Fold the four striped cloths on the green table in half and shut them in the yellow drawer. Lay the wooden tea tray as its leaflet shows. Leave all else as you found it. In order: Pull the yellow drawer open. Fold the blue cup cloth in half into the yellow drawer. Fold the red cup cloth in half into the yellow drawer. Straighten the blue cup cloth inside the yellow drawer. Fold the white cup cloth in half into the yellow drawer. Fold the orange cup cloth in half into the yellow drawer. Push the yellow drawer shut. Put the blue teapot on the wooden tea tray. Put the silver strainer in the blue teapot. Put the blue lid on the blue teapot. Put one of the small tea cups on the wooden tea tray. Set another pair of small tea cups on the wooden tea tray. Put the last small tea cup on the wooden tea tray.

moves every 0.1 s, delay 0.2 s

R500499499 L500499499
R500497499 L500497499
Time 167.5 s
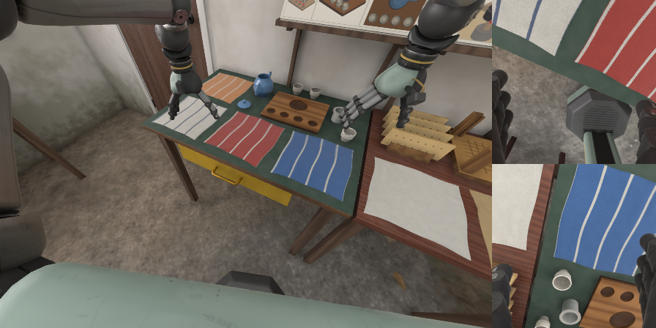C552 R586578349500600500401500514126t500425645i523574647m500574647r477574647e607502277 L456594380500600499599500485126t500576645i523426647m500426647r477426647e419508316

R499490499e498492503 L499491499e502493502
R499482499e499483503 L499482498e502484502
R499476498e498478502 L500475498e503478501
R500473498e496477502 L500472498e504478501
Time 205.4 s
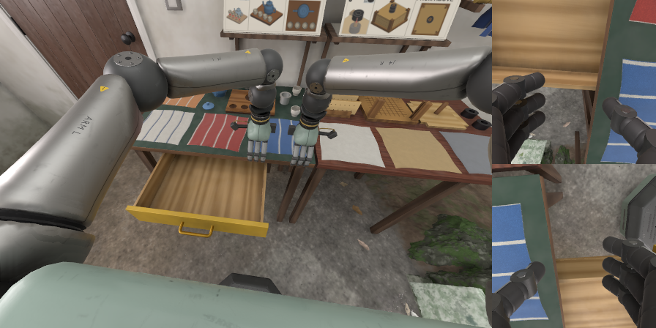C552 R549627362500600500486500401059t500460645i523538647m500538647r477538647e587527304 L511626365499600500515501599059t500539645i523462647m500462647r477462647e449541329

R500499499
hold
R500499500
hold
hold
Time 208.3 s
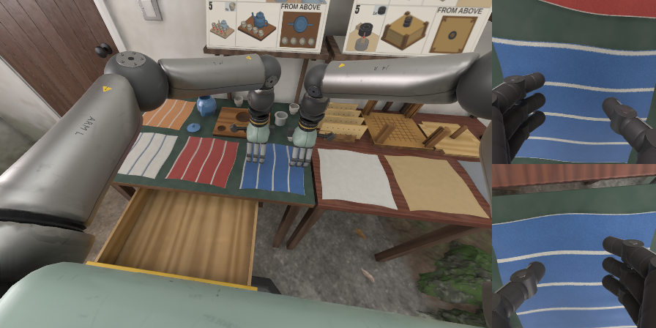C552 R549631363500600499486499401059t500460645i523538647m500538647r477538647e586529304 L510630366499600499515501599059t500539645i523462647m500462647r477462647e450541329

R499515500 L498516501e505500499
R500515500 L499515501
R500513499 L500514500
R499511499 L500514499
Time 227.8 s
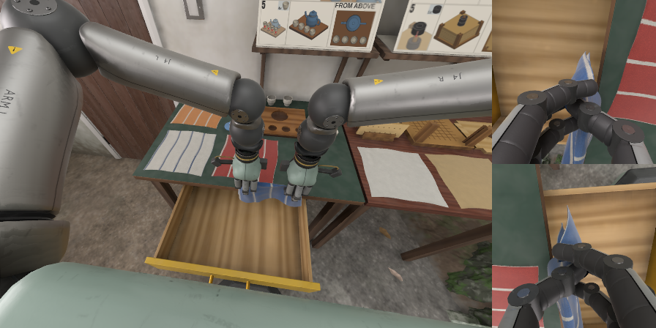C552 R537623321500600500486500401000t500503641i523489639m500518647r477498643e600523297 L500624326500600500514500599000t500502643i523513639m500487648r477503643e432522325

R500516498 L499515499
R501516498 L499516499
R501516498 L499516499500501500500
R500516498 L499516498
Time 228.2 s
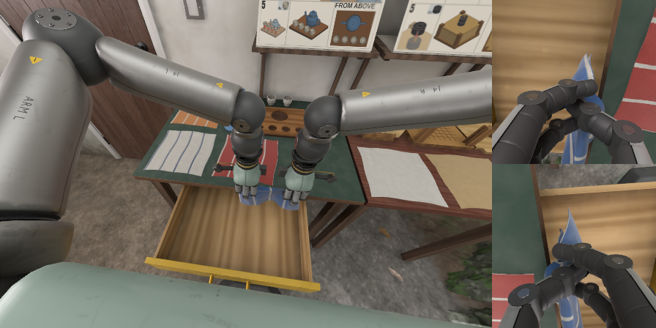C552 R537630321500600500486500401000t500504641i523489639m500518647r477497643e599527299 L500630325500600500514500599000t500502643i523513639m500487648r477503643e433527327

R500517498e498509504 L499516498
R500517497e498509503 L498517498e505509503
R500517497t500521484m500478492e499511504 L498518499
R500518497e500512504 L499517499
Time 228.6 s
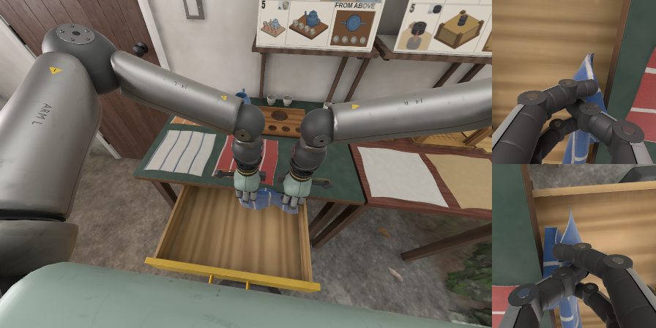C552 R537637321500600500486500401000t500504641i523489639m500518647r477497643e598531300 L500638325500600500515500599000t500502643i523513639m500487648r477503643e434531328

R501518497e498512504 L499517497
R500518495e498512504 L498518495
R499518493t500521484e500513503 L497518493
R499518490i500499500e499513503 L497517491
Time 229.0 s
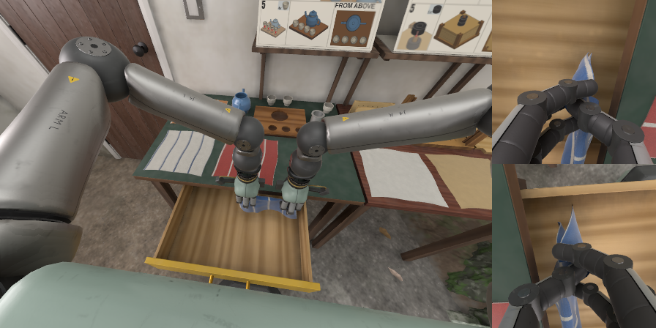C552 R536645320500600500486500401000t500504640i523489639m500519647r477497643e597536302 L500646324500600500515500599000t500502643i523513639m500487648r477503643e436536329

R500517488500500500500e501512502 L498516489
R500516488e500512502 L498516488
R499516487r500491495e500512502 L497516487
R499515486e498513502 L497515487
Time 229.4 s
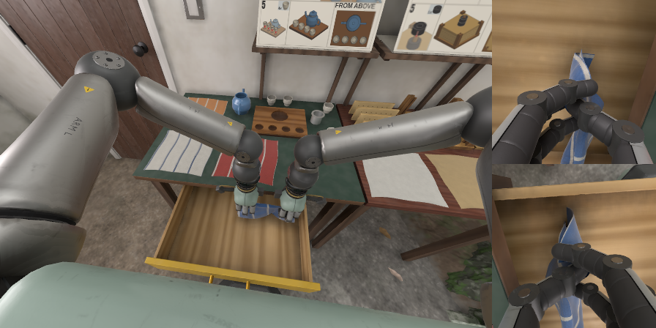C552 R536653316500600500486500401000t500504640i523489639m500519647r477496643e596542303 L500653321500600500515500599000t500502643i523513639m500487648r477503643e438541330

R499514486i500500499e498510502 L497514486
R499513485 L497513485
R498513484 L496512485
R499513484 L496512485
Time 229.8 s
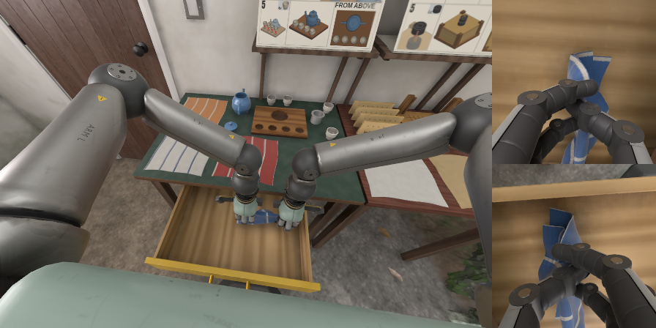C552 R535660311500600500486500401000t500505640i523488639m500519647r477496643e595546304 L499660315500600500515500599000t500502643i523513639m500487648r477503643e439546331

R499512484 L497512485
R499511484 L497511484
R499510484 L497510485
R499509485 L497509486
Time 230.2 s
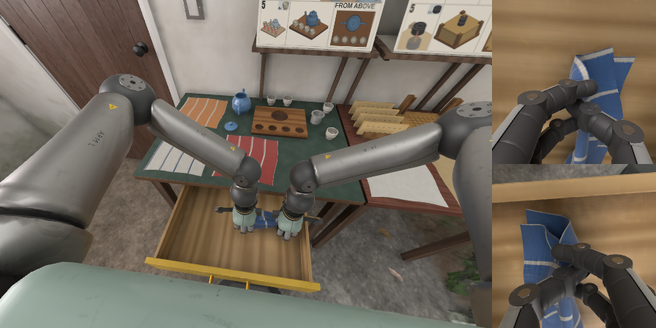C552 R534665305500600500486500401000t500505640i523488638m500519647r477496643e594551305 L498665309500600500515500599000t500502643i523513639m500487648r477503643e441551331

R499510484 L496510485
R499509484 L496509485
R499508485 L497507485
R499507485 L497506486
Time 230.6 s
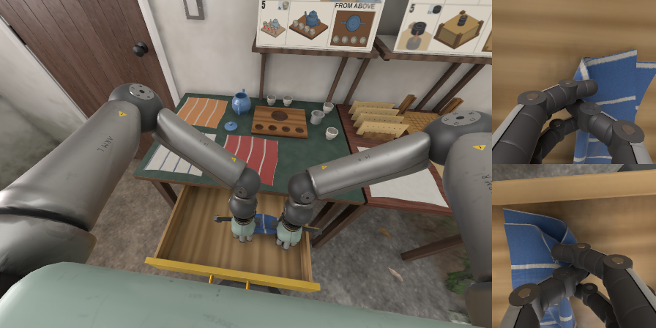C552 R533670298500600500486500401000t500505640i523488638m500519647r477496643e593556306 L497670303500600500514500599000t500502643i523513639m500487648r477503643e443555331

R499506486 L497506486
R499505486 L497505486
R499504486 L496505487
R499504487 L496504488
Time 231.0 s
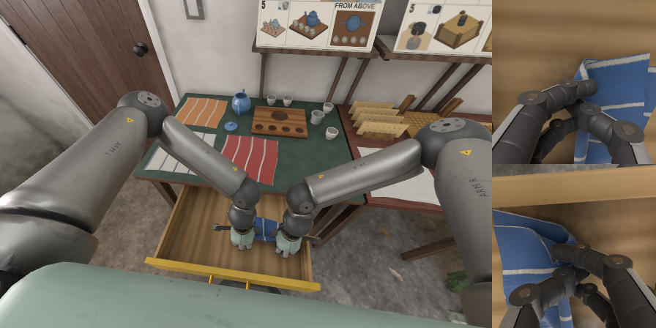C552 R532673293500600500486500401000t500505640i523488638m500519647r477496642e592559306 L496673297500600500515500599000t500502643i523513639m500487648r477503643e444559330

R499504487 L497503488e506503499
R499503488 L497503488
R500502489e497502501 L498502490
R500501493 L498501493
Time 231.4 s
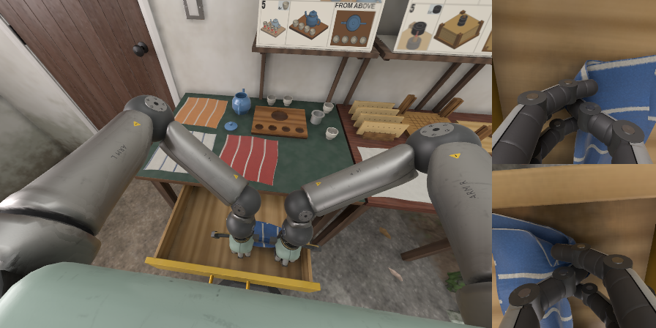C552 R532674288500600500486500401000t500505640i523488638m500519647r477496642e590562306 L495674292500600500515500599000t500502643i523513639m500487648r477503643e447561330

hold
L498500499
hold
Ri500501501 Li500499500r500510495
Rt500510492i500508504m500483494r500500499 Lt500484489i500491503m500518492r500502498
Rt500488502i500521507m500495498r500516503 Lt500505499i500476507m500502497r500486502
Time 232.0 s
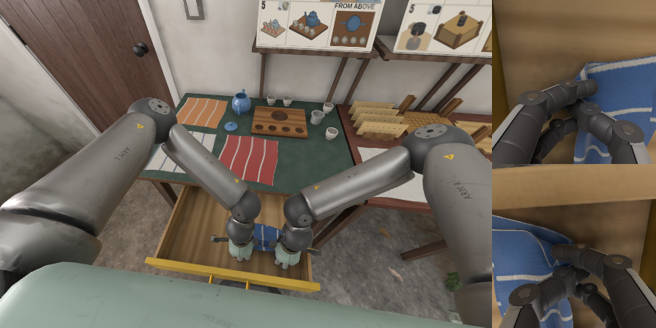C552 R531675286500600500486500401000t500505640i523488638m500519647r477496642e589563307 L495675290500600500515500599000t500502643i523513639m500487648r477503643e448563330

Rt500473505i500526507m500503500r500523504 Lt500521502i500472507m500492498r500481502
Rt500470505i500530506m500505500r500522504 Lt500525503i500477505m500490498r500478503
Rt500470504i500528504m500506500r500520502 Lt500525503i500476503m500489499r500480502
Rt500486501i500523501m500505499r500510500 Lt500512501i500480502m500494500r500489501
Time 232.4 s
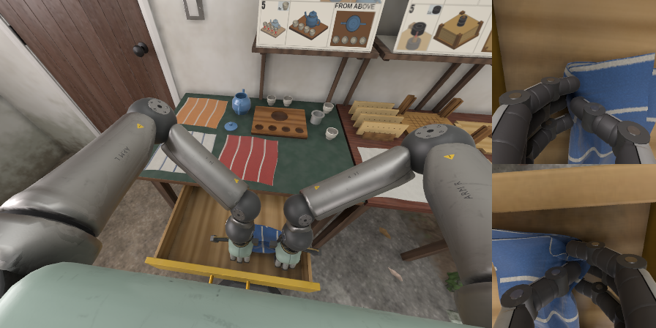C552 R531675286500600500486500401008t500493643i523506644m500519647r477510645e589563307 L495675290500600500514500599008t500510643i523492644m500484647r477491645e448563330

Rt500495500i500517500m500502499r500505500 Lt500504500i500482501m500498500
Rt500501500i500510500m500500499 Lt500499500
Rt500504499i500499500m500497500r500498500 Li500495500
Rt500511497i500490500m500493499r500494499 Lt500493498i500505499m500503499r500503499
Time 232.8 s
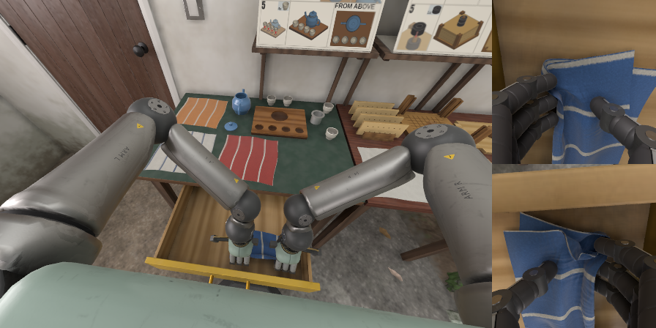C552 R531675286500600500486500401034t500473645i523531646m500525646r477523646e589563307 L495675290500600500514500599033t500526645i523472646m500475646r477477646e448563330

Rt500518493i500485498m500489497r500490497 Lt500487496i500510499m500506499r500506499
Rt500519493i500486498m500489497r500490497 Lt500484494i500512498m500508498r500508498
Rt500511496m500493498r500494498 Lt500488496i500509499
Rt500502501i500497500m500498501r500498501 Lt500496499r500504500
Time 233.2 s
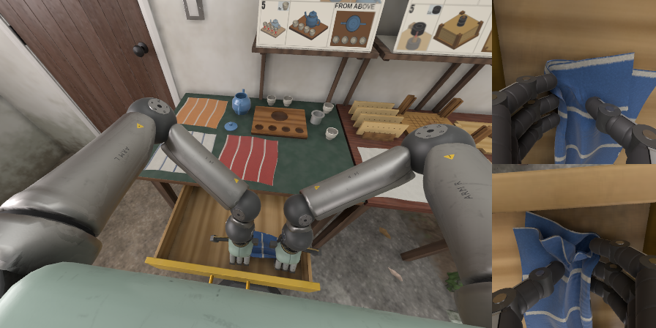C552 R531675286500600500486500401015t500485642i523522645m500518645r477517645e589563307 L495675290500600500514500599023t500519643i523476645m500478646r477480646e448563330

Rt500497503 Lt500502502i500502501m500501501
R499500499t500495503i500501501m500500501r500501501 L499501500t500504503i500500501r500500501
Rt500496503r500501501 Lt500504503
Rt500496502 Lt500504502
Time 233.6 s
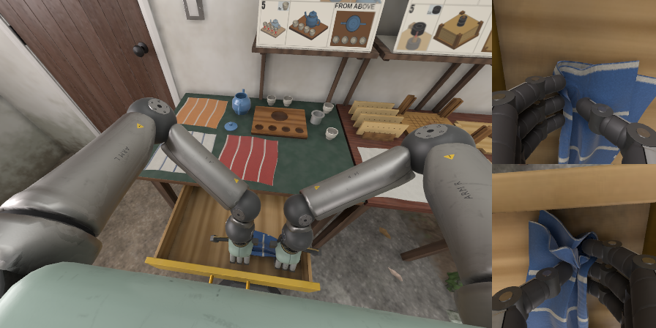C552 R531675286500600500486500401008t500489641i523517645m500515645r477514645e589563307 L495675290500600500514500599012t500512641i523483645m500483645r477484645e448563330

Rt500496502i500501501 Li500499501
Rm500500501 Lr500500501
Lt500502501
Lr500500501
Lm500500501
hold
R500499500t500499501 L500499499
R500493500 L500493499
R500486500 L500486499
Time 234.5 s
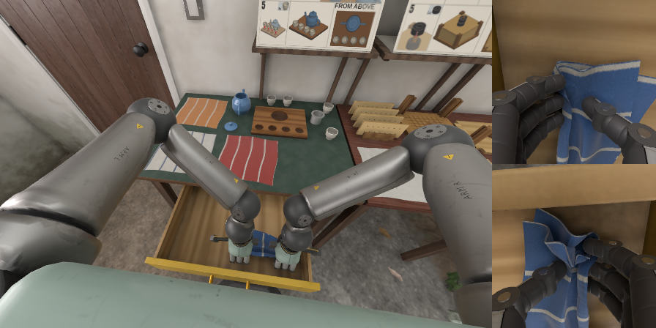C552 R531676286500600500486500401014t500484644i523518646m500516647r477515646e589564307 L495676290500600500514500599018t500517644i523483646m500482647r477483647e447563330

R500481500501500501500r500500501 L500481499t500502501r500499500
R500479499t500498500i500499501m500502500r500502501 L499479499t500506501i500497501m500497500r500495500
R500477501500501500500t500495500i500502501m500505500r500506501 L499477501t500507501i500495501m500495500r500493500
R499475503t500493500i500505500m500507500r500508500 L499475503t500506500
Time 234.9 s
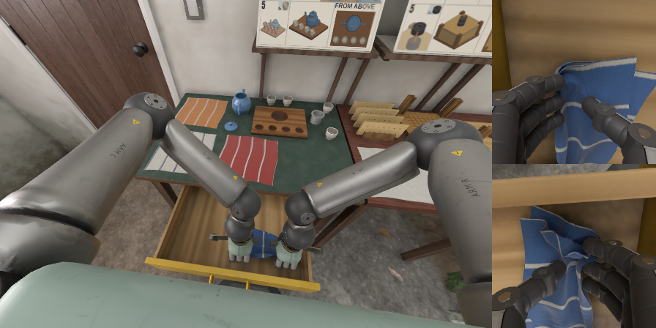C552 R531671286500600500486500401015t500483645i523518646m500516647r477515646e590560307 L495670290500600500514500599018t500517645i523482646m500482647r477484647e447559330

R499473506m500506500 L498473506i500497500r500497500
R499472508t500499500i500499500m500501500r500500499e503474498 L497471509t500500499i500501500m500500499r500501500
R498472510t500498500i500501500m500502500r500501500e502473498 L495472511t500503500i500498500m500498500r500498500e487474498
R497472512t500495500i500504500m500504500r500504500 L495473514t500506500i500494500m500494500r500494500
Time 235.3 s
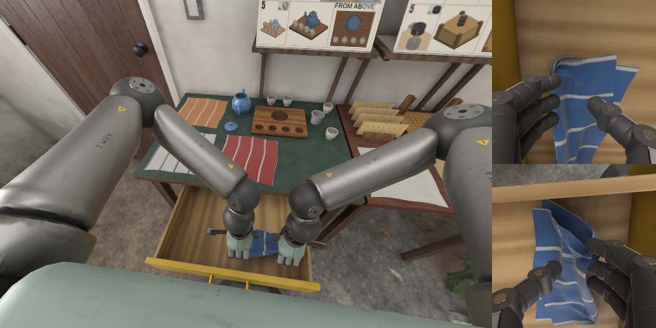C552 R531660288499600500485500401026t500477645i523522647m500521647r477521647e592552306 L494660292500600500514500599028t500524645i523478647m500478647r477477647e444551331

R497474514t500492500i500509500m500508500r500509500 L495474516t500510500i500490500m500490500r500490500
R497477515t500489500i500511500m500510500r500511500 L494477516t500509500i500491500m500491500r500491500
R497479518m500508500 L494479518t500507500
R497481519 L494480520m500497500
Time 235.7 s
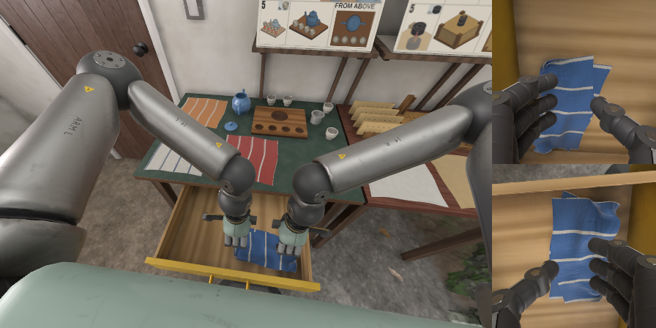C552 R531648293499600500485500401033t500474645i523525647m500525647r477525647e593541305 L492648298500600500514500599037t500528645i523473647m500473647r477473647e437540330

R496482520 L494482521
R496483521 L494484522
R496485523 L494485523
R496487524e497489499 L494486523
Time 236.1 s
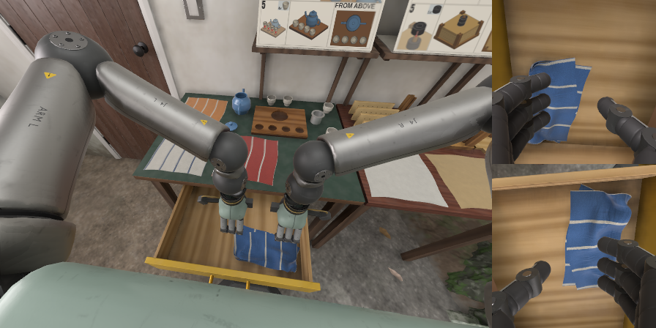C552 R529639301499600500485500401049t500466645i523533647m500532647r477533646e594534303 L490639307500600500515500599049t500534645i523468647m500468647r477467647e429533328

R496489523 L494489522
R496491522 L494491522
R497493520 L494493521
R497494518 L495494519e496495497
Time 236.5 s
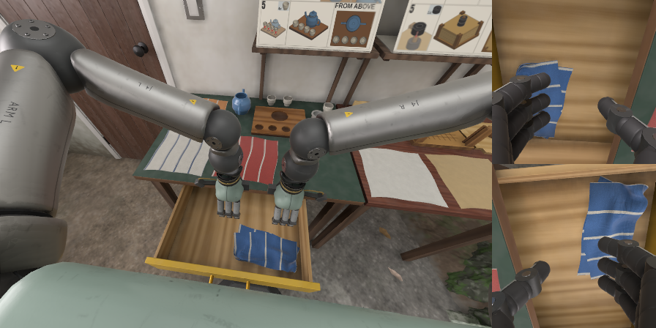C552 R528634312499600500485500401049t500465645i523533647m500533647r477533646e593530303 L488634317500600500515500599049t500534645i523468647m500467647r477467647e422529326

R498496512 L497496511
hold
R500499499 L500499499
hold
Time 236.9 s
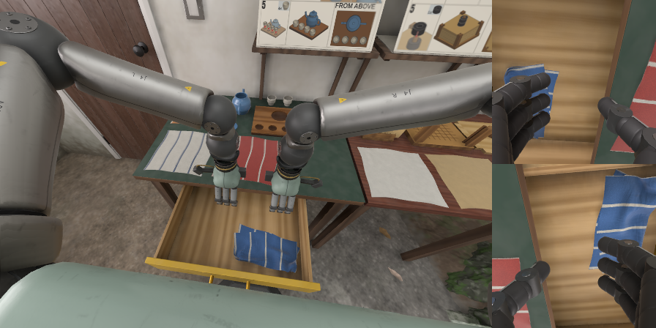C552 R527631320499600500485500401049t500465645i523533647m500533647r477533646e591529303 L486632325500600500515500599049t500534645i523468647m500467647r477467647e420527325

hold
hold
R500499507t500503500i500497500m500497500r500497500 L502505495500501500500t500497500i500503500m500503500r500503500
R500498515t500505500i500495500m500495500r500494500 L504511490500502500500i500502500m500502500r500502500
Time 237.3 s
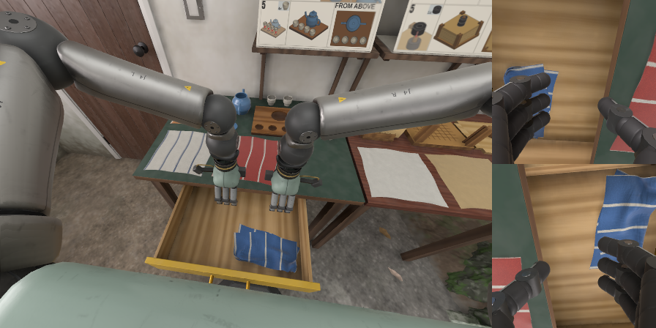C552 R527631320499600500485500401049t500465645i523533647m500533647r477533646e591528303 L486631325500600500515500599049t500534645i523468647m500467647r477467647e420527325

R500497520t500505500i500495500m500495500r500495500 L505514487500503501500t500486497i500508499m500507499r500508499
R500496522t500505500i500495500m500495500r500495500 L506515486499504501500t500498500i500503500m500502500r500503500
R500496524t500506500i500495500m500495500r500495500 L506518486499504500500t500493498i500505499m500504499r500504499
R499496526501499499500t500506500i500495500m500495500r500495500 L506519485500504500500t500503501i500499500m500500501r500499500
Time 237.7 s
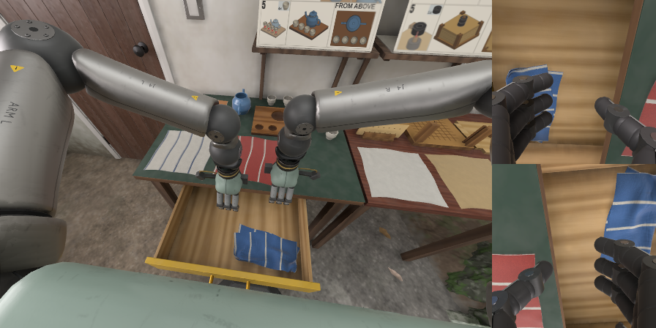C552 R527631327499600500485500401042t500469645i523529647m500528647r477528646e590529303 L487636321499600500518500598040t500528644i523472647m500471646r477471646e422530326

R498497528t500505499i500498500m500498500r500498500 L506521485500504500500t500502501i500499500
R498497529t500513496i500493498m500493498r500494498e484499505 L506522486499504500500r500499500
R498499530500500500500t500503499i500498500m500498500r500499500e483499505 L505523486499504500500
R498499530t500499500i500499500m500499500 L505523487500505500500
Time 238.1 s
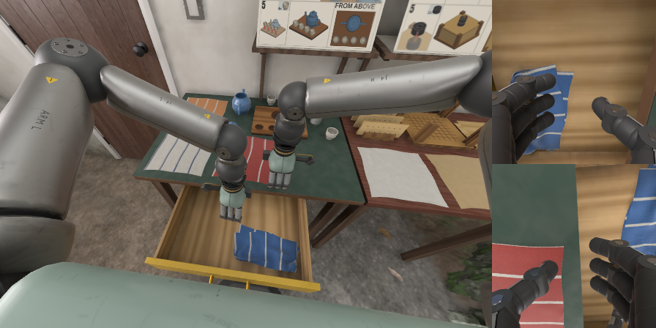C552 R527629339500600500486500401032t500475645i523524647m500524647r477524646e586528305 L490645315499600499524501597039t500529645i523473646m500472647r477472646e428536328

R498499530m500502501 L506524488500505500500e513516504
R497499530 L505524488499505500500e513516503
R496499528t500498501 L504523490499504500500
R496499526 L504523491500504500500
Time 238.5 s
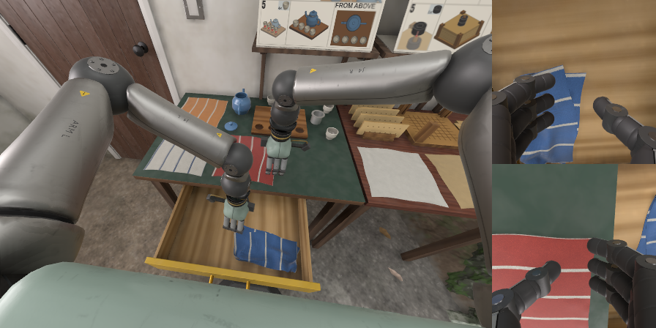C552 R526629353500600500486500401028t500477644i523522646m500522647r477523646e579528307 L492656310499600498531503595040t500529645i523472647m500472647r477472646e434543330

R497499524 L504522492500504500500
R497499523 L503520493499503500500
R497499520 L502518494499503500500
R497499516 L502514495500503500500
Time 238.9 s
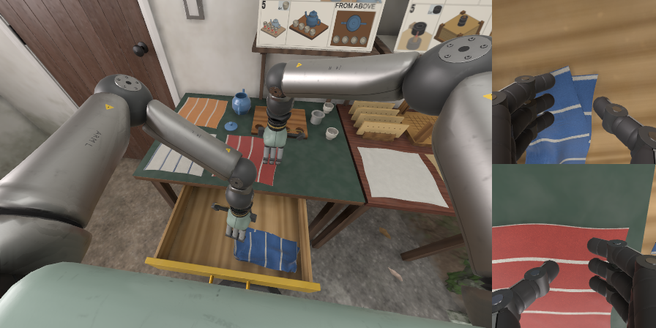C552 R525629364500600500486500401030t500475645i523522646m500523647r477523646e570530310 L494666306498600497537504593040t500529645i523472647m500472647r477472646e439551331

R498499509 L502508496
R500499502
L500500499
hold
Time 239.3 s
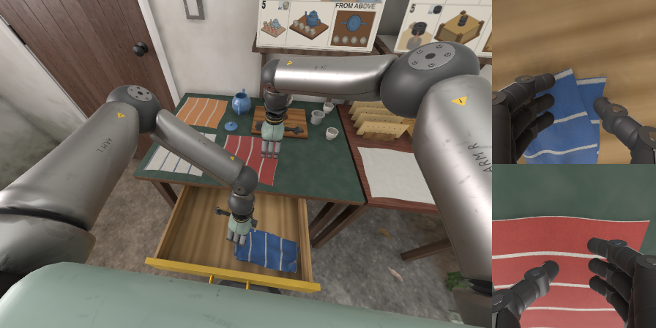C552 R524629370500600500486500401030t500475645i523522646m500523647r477523646e563532311 L495672305498600496539504592040t500529645i523472647m500472647r477472646e441556330

hold
hold
L499501500
L499504500
L499506499
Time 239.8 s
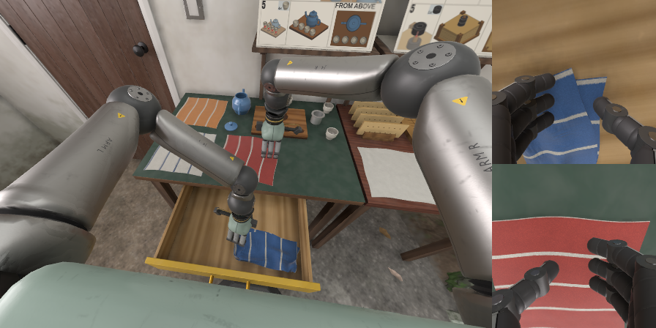C552 R524629370500600500486500401030t500475645i523522646m500523647r477523646e563532311 L495672305498600496539504592040t500529645i523472647m500472647r477472646e441556330

L499507499
L499507500
L499505500
hold
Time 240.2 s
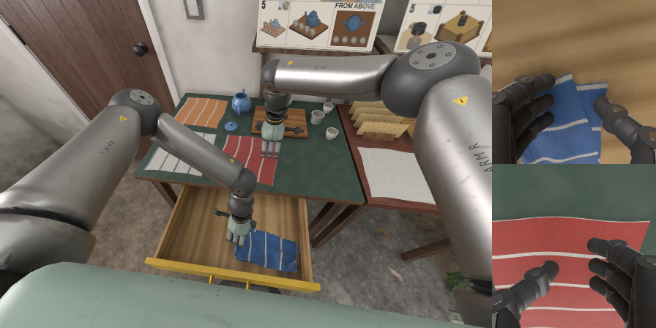C552 R524629370500600500486500401030t500475645i523522646m500523647r477523646e563532311 L494675305498600496539504592040t500529645i523472647m500472647r477472646e441558330

L500501499
L500500499
hold
hold
hold
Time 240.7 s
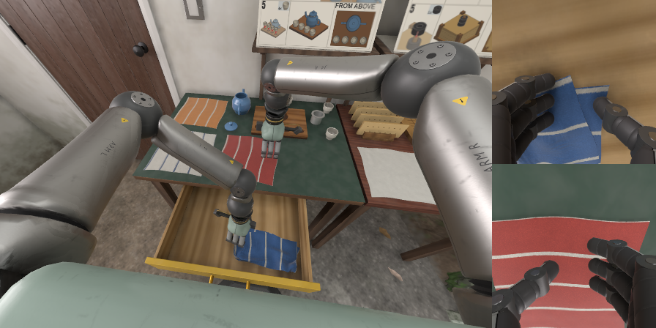C552 R524629370500600500486500401030t500475645i523522646m500523647r477523646e563532311 L494676305498600496539504592040t500529645i523472647m500472647r477472646e441559330

L500500499
hold
L500501499
Lm500500499
L500500499t500501500
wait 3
Lt500499500i500502500m500501500r500501500
L501501500t500497499
L501501502t500487497i500507499m500506499r500506499
L501500502t500476491i500512496m500512497r500513497
L501500502t500468486i500518495m500518495r500518495
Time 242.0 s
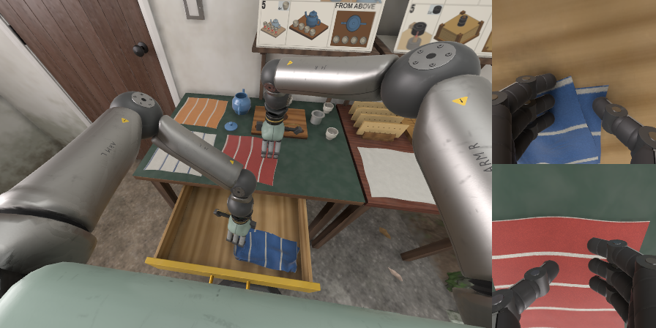C552 R524629370500600500486500401030t500475645i523522646m500523647r477523646e563532311 L494676306498600497539504592038t500528644i523474646m500472646r477473646e441559330

L501500502t500473487i500516495m500517495r500517495
L501500502t500484493i500511497m500512497r500511497
L502500502t500518510i500492504m500492504r500492504
L502500501t500519511i500492505m500495504r500492505
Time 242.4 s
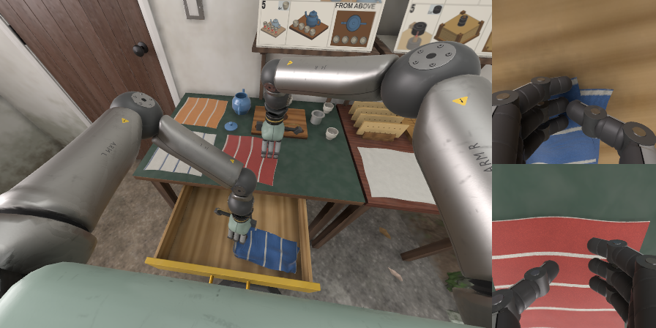C552 R524629370500600500486500401030t500475645i523522646m500523647r477523646e563532311 L494676307498600496539504592000t500500633i523491642m500488642r477490642e441560330

L501500501t500516509i500491504m500494503
L501501502t500502502i500500501m500499501r500500501
L501501502t500502502i500501501m500499501r500500501
L501501502t500501502i500503501m500502501r500502501
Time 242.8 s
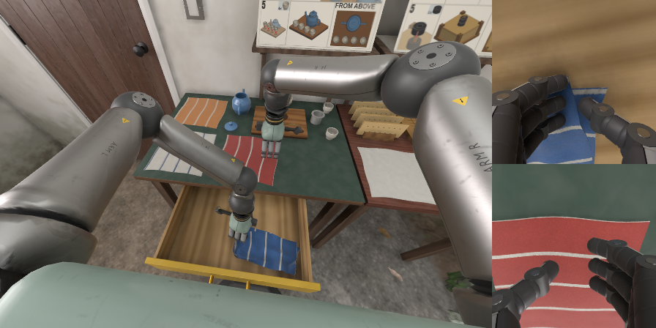C552 R524629370500600500486500401030t500475645i523522646m500523647r477523646e563532311 L495676308498600496539504592012t500514643i523484646m500484645r477485645e441560330

L501501502
Lm500503501
Lt500496499i500504499m500502500r500503499
Lt500485494i500509497m500507498r500508497
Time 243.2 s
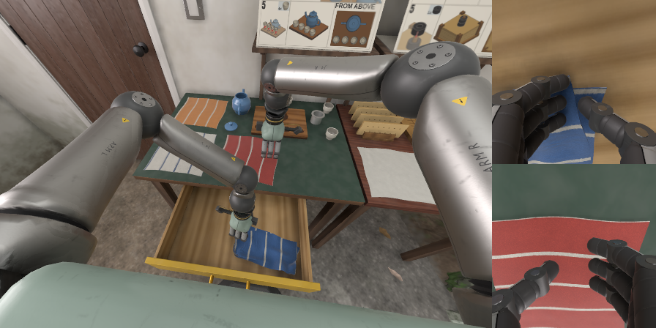C552 R524629370500600500486500401030t500475645i523522646m500523647r477523646e563533311 L495676309498600496539505592011t500513644i523486647m500485646r477486646e441559330

Lt500480490i500512495m500510496r500511496
Lt500486494i500508497m500507498r500508498
Lt500496499i500503500m500503500r500503500
Lt500502502i500498502m500502500r500498501
